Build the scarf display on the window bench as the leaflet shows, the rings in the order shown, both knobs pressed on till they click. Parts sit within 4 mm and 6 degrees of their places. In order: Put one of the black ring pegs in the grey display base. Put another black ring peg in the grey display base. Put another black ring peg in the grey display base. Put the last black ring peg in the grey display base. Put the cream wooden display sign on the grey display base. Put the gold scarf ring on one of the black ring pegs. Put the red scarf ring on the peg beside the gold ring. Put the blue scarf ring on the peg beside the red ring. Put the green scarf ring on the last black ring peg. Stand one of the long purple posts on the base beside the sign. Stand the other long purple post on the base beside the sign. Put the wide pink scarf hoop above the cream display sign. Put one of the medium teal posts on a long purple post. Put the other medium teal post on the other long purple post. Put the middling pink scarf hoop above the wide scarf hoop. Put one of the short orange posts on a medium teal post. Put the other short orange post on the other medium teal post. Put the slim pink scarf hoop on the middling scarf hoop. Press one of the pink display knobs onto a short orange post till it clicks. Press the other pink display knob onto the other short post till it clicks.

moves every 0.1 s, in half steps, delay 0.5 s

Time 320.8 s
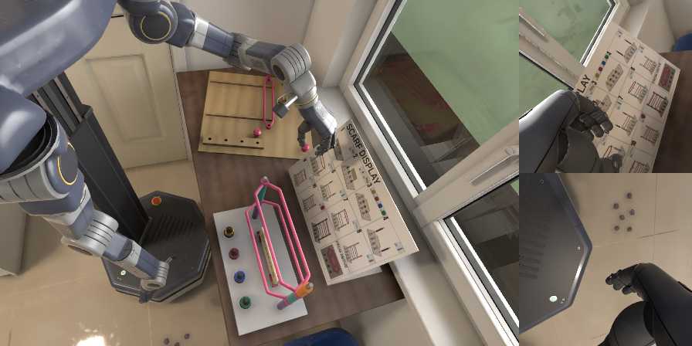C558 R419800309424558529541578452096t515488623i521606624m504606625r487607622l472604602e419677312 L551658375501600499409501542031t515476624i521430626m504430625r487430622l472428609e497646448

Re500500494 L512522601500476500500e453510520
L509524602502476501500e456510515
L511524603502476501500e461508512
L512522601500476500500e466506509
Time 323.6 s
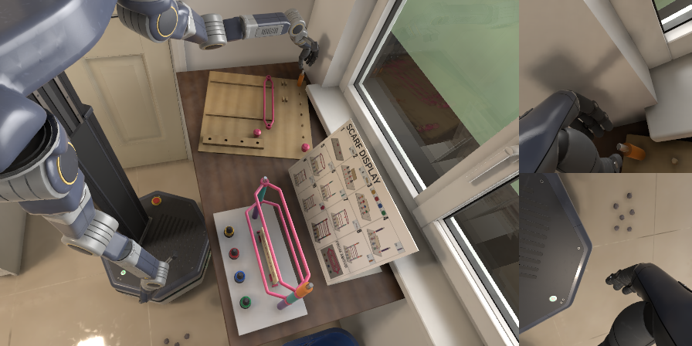C558 R419800309424558529541578452096t515488623i521606624m504606625r487607622l472604602e419677313 L569700512500600500419500441031t515476624i521430626m504430625r487430622l472428609e474646468

hold
hold
L498520499
L498542499
L497550497
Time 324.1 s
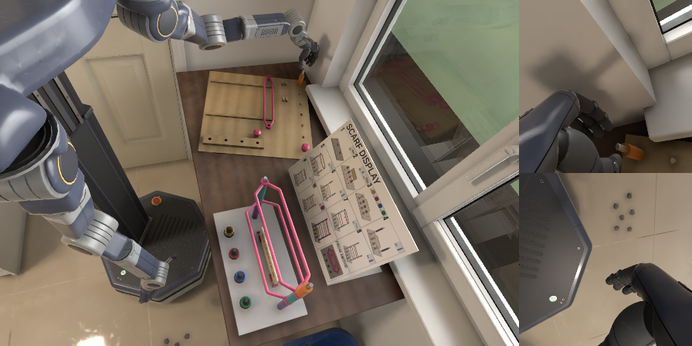C558 R419800309424558529541578452096t515488623i521606624m504606625r487607622l472604602e419677313 L569700511500600500419500441031t515476624i521430626m504430625r487430622l472428609e474647468

L499546498
L498542499
L499536498
L496520499
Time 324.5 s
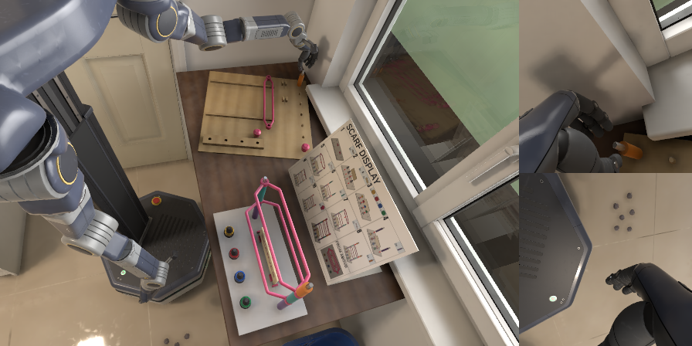C558 R419800309424558529541578452096t515488623i521606624m504606625r487607622l472604602e419677313 L568705512500600500419500441031t515476624i521430626m504430625r487430622l472428609e475647467

hold
hold
Lt500496500i500505500m500504500r500504500l500504500
L499498498t500495500i500506500m500505500r500505500l500505500
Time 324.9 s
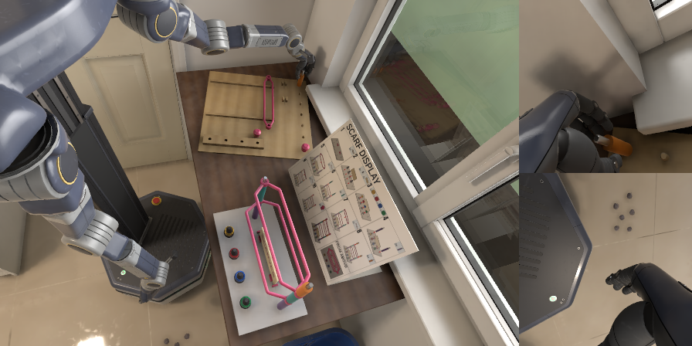C558 R419800309424558529541578452096t515488623i521606624m504606625r487607622l472604602e419677313 L569714512500600500419500441031t515476624i521430626m504430625r487430622l472428609e477648465

Lt500495500i500506500m500505500r500505500l500505500
Lt500496500i500506500m500505500r500505500l500505500
Lt500496500i500506500m500505500r500505500l500505500
Lt500496500i500506500m500505500r500505500l500505500
Lt500496500m500505500r500505500l500505500
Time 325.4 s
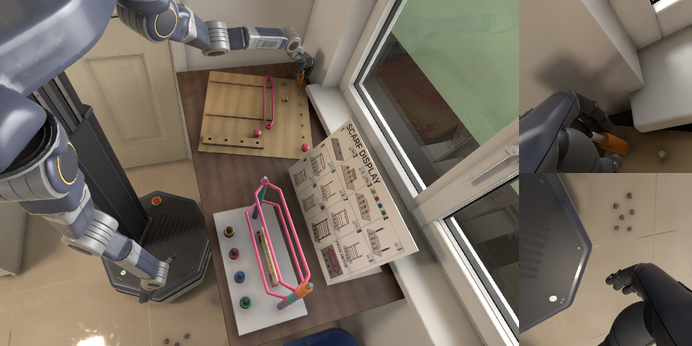C558 R419800309424558529541578452096t515488623i521606624m504606625r487607622l472604602e419677313 L568716512500600500419500441027t515474624i521433626m504433625r487432622l472430609e477649464

Lt500501500i500501499m500505500r500505500l500505500
Lt500496499i499505499m500501500r500507500l500507500
Lt501489497i499507498m501501499
Lt501487496i499507498
